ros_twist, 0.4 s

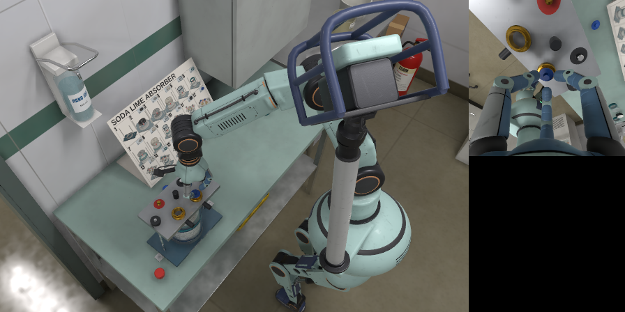R 324 338 255, 0 0 -100, 40 -91 0, 27, tips 0 -21 147, 19 11 146, -19 11 147. Base. Camera -167 767 1283, 37 -47 -80, -78 -62 0

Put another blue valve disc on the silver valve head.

twist: {linear: {x: 0.062, y: -0.009, z: 0.041}, angular: {x: 0.00, y: 0.00, z: 0.19}}
gripper: {position: 0.025}
thumb: {thumb_x: 0.000, thumb_y: 0.000, thumb_z: 0.000}
index: {index_x: -0.003, index_y: -0.002, index_z: -0.001}
middle: {middle_x: 0.000, middle_y: 0.000, middle_z: 0.000}
cmd_vel: {linear: {x: 0.000, y: 0.000}, angular: {z: 0.000}}
